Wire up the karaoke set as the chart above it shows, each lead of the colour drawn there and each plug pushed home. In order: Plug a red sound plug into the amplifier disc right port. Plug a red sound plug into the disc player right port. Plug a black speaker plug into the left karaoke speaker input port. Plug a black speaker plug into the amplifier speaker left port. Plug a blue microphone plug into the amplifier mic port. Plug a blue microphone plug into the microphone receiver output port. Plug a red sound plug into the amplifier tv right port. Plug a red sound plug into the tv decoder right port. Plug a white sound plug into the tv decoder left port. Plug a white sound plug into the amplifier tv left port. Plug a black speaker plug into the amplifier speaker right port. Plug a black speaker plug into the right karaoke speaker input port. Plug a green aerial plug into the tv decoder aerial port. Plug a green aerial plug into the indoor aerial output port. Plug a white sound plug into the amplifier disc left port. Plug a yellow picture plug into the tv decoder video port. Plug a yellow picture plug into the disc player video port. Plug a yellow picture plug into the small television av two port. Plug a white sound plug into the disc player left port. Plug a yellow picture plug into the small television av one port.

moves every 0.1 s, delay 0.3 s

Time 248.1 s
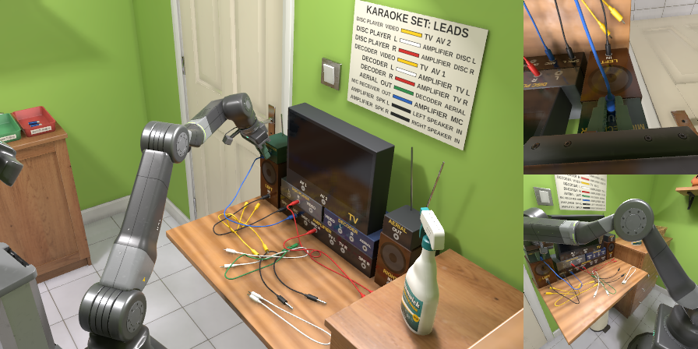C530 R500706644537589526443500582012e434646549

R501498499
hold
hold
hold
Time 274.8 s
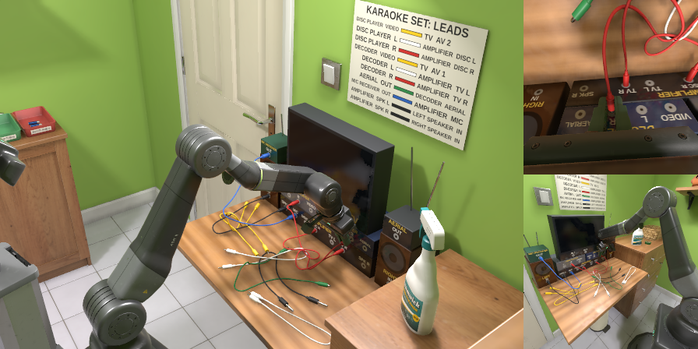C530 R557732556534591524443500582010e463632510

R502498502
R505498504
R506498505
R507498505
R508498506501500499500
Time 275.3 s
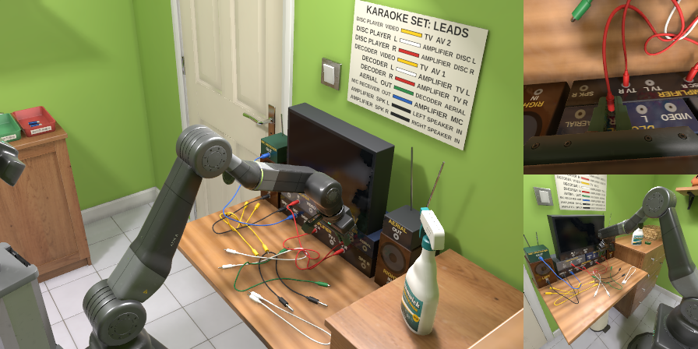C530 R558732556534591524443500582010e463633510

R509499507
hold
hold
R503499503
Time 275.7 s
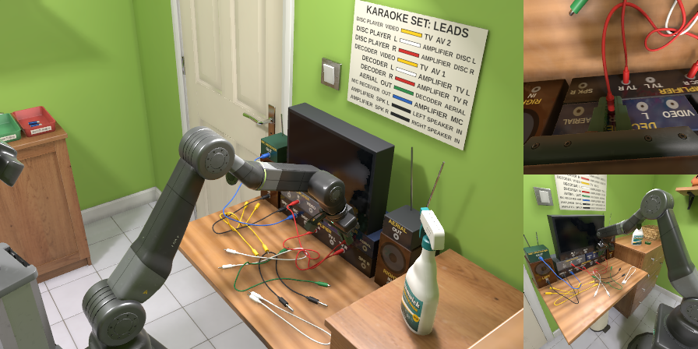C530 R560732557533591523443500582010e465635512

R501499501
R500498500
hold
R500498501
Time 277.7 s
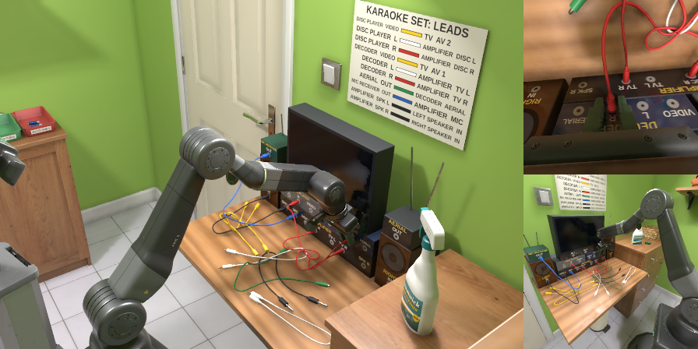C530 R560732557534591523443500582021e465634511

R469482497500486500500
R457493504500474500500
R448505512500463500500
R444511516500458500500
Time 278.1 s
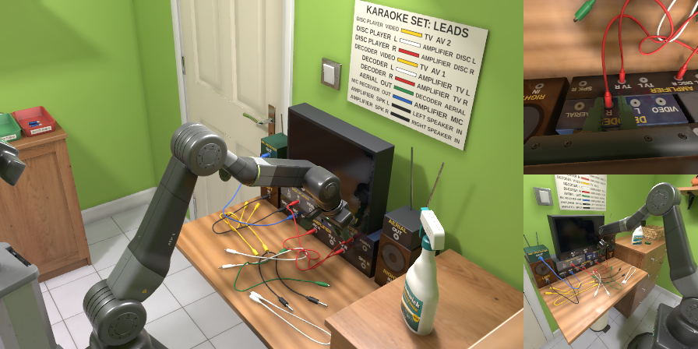C530 R554726556532591526437500578021e460630508

R443511515501457500500
R443511514501457500500
R442511513501457500500
R442512512500456501500
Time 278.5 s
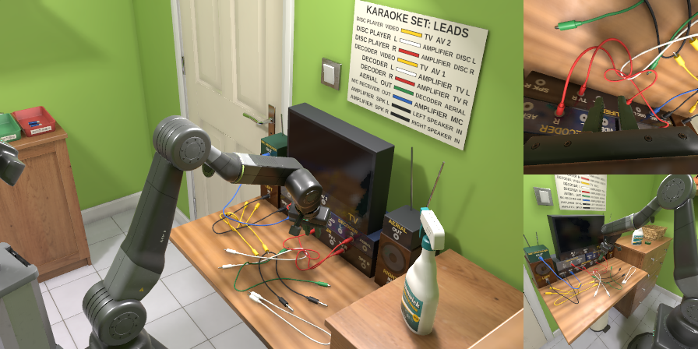C530 R528729561511591541403500525021e451624504

R443511511500456501500
R443512511500457501500
R443512510500458501500
R447511509500460501500
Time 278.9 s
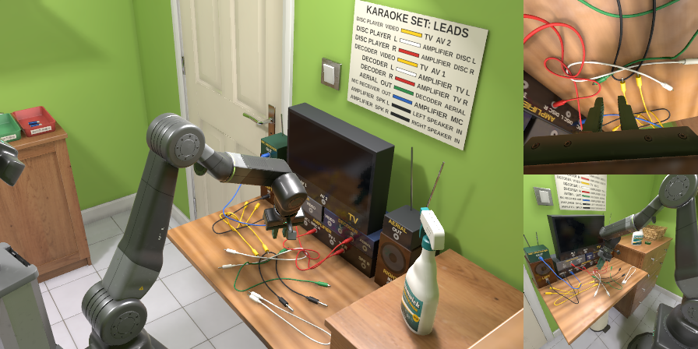C530 R506733566486590541405500467021e449623506

R454509507500464501500
R466507505500474501500
R478504503500484501500
R490502501500492501500
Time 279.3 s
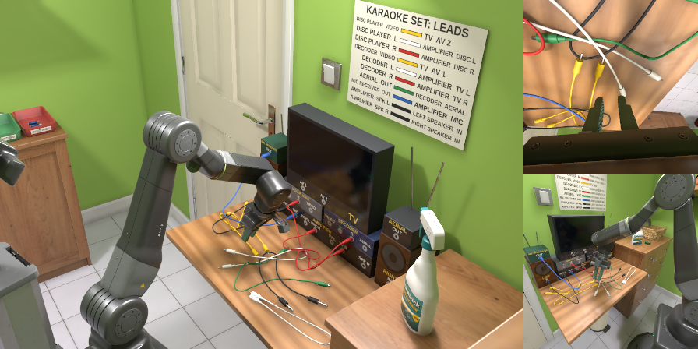C530 R482738571465590525442500418021e446625512

R497500499500497500500
hold
hold
R497507501500501500500
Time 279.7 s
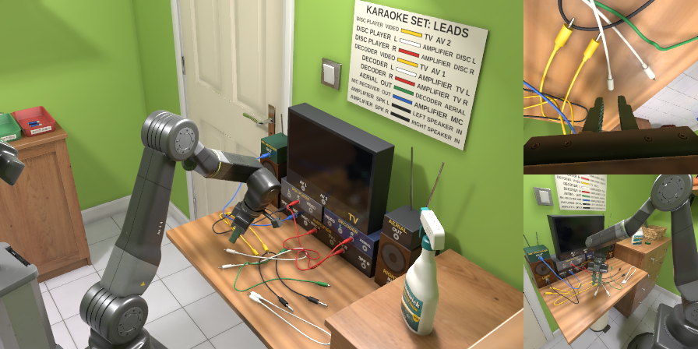C530 R474740572459590516462499408021e444626517

R494516502500502500500
R492523502
R493525502501501500500
R495520501
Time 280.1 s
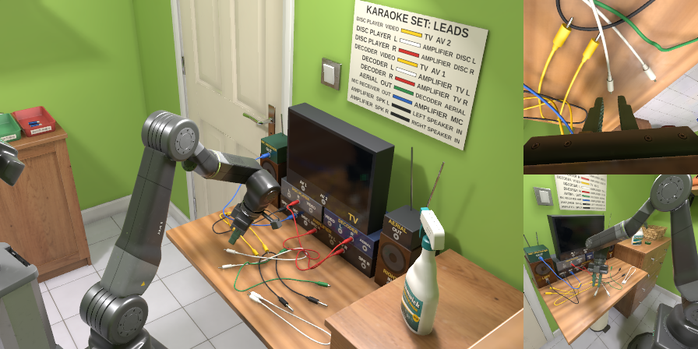C530 R473743572460590517461500408021e444626517

R498514500500501500500
R499507499
hold
hold
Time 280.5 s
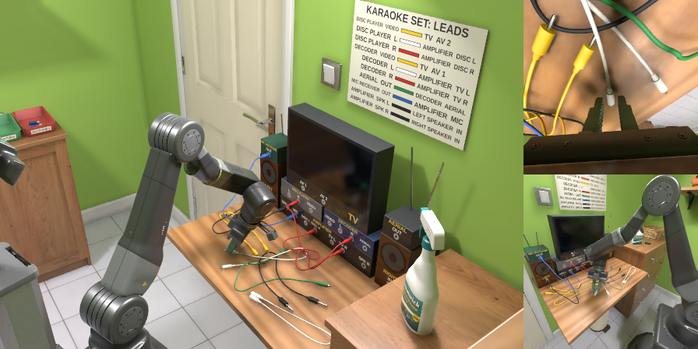C530 R471752573460590518460500408021e446630522

R500499500500500500479
hold
hold
hold
hold
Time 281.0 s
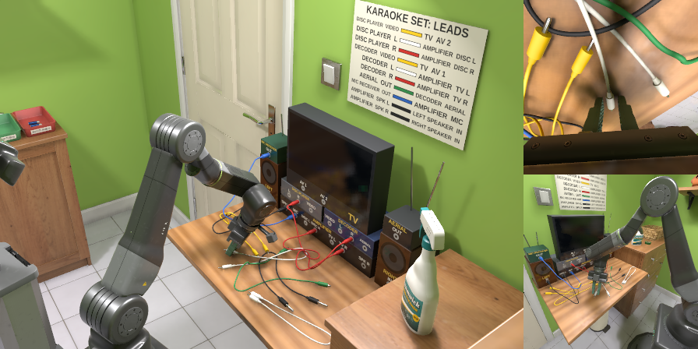C530 R471753573460590518459500409021e447630523

hold
R499492499
R500483499500501500500
R505473496500509500500
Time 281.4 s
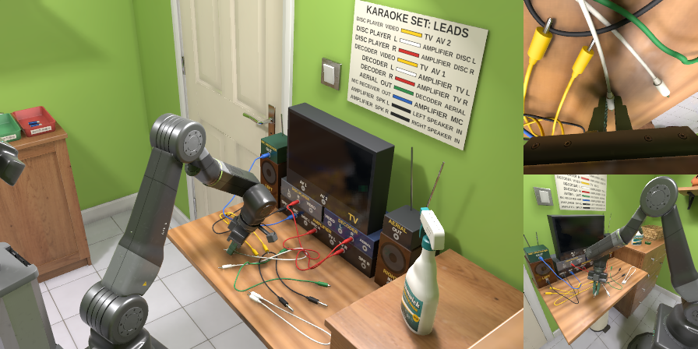C530 R471753573460590518459500409010e447630523

R511467492500519500500
R518470487501530500500
R524476484501538500500
R529480483500541501500
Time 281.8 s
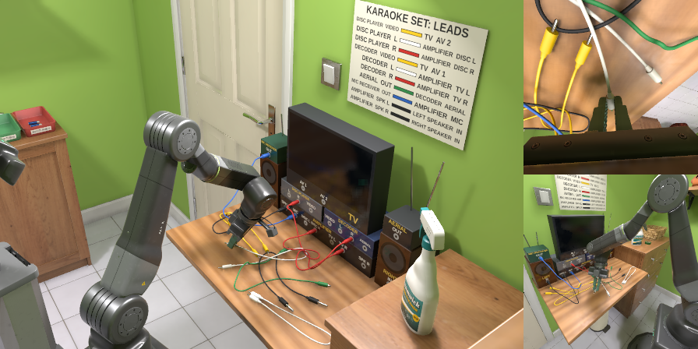C530 R473745572462590522450500413010e444627519

R532482484500542500500
R538485487500542500500
R544487489500543500500
R552491491500543499500
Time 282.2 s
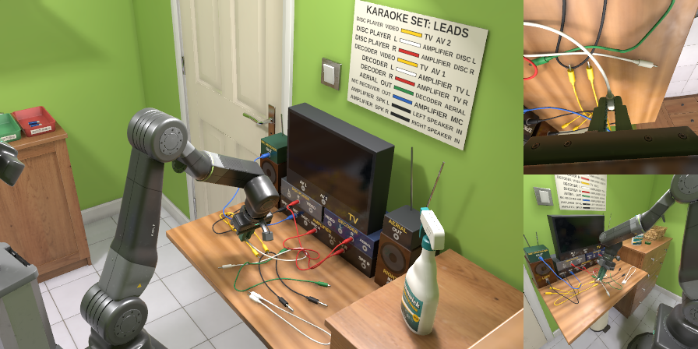C530 R484735565479589540411499455010e439620505

R557494493501542499500
R559496495501540499500
R560498496500538499500
R560499498500537499500
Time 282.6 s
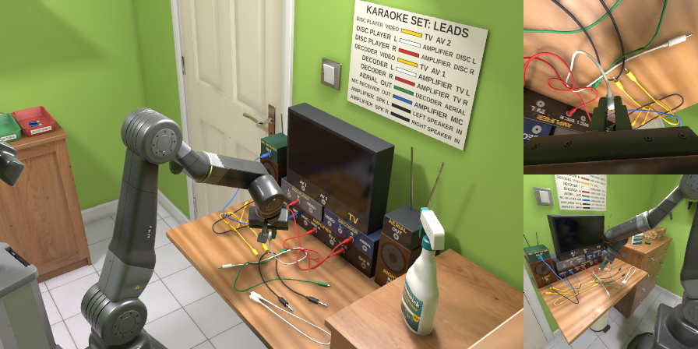C530 R509729561511589544404499527010e439618499

R557501499500534499500
R547505504500524498500
R535508509500514498500
R523507510
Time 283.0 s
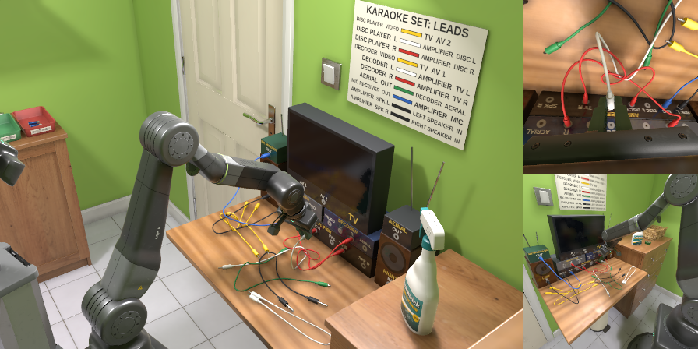C530 R535729559533589531433499574010e448623506

R514503508
R506500505500500500500
hold
hold
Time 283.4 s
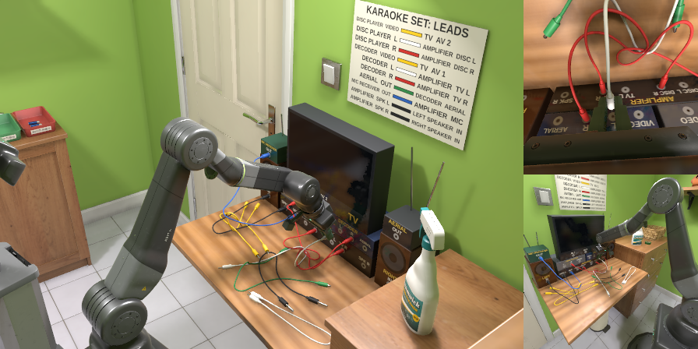C530 R546732563538588527443500582010e455628511

hold
R503499502
R506498504
R506499504
R505499503
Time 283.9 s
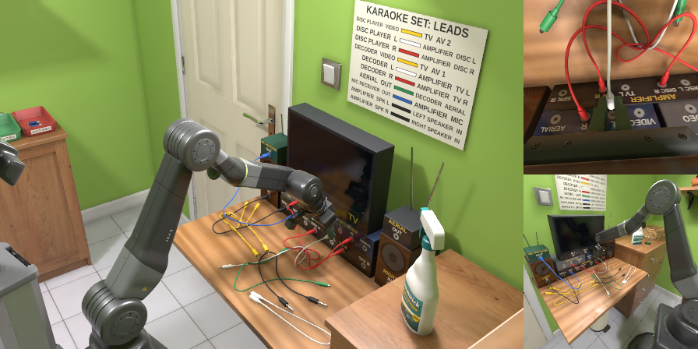C530 R548732564538589527443500582010e457630512

R504499503
R503499502
R502499501
hold
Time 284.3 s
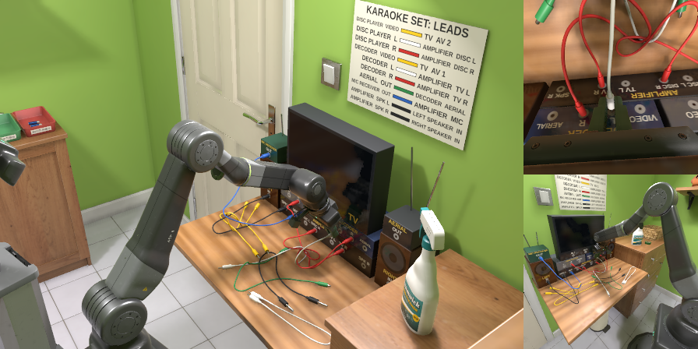C530 R550732566538589527443500582010e458631514

hold
hold
R503499502
R505499504
R507499505
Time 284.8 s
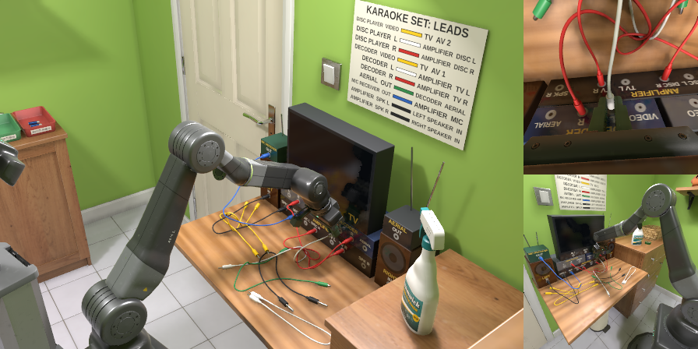C530 R551732566537589527443500582010e459632514

R507499505
R509499506
R510499506
hold
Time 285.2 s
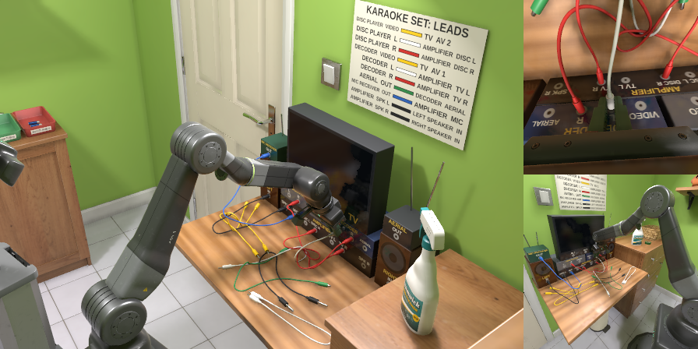C530 R552732567537589526443500582010e460633515

hold
R504499503
R502499501
R501499500
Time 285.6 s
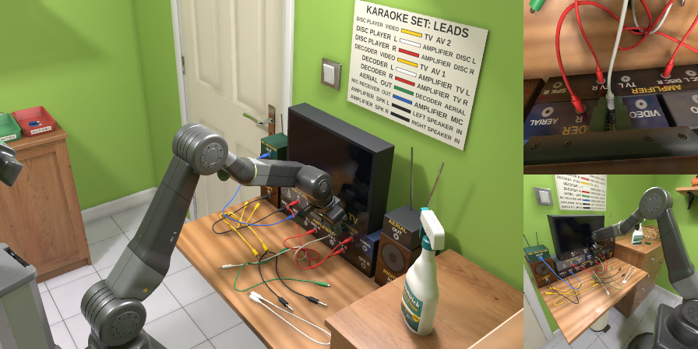C530 R553732568536590526443500582010e461634516

hold
hold
R499499500500500500500
hold
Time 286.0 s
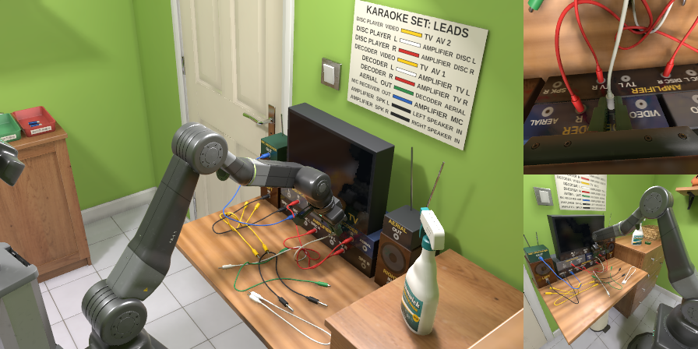C530 R553732568537589526443500582010e460633515

hold
hold
R500499499500500500511
hold
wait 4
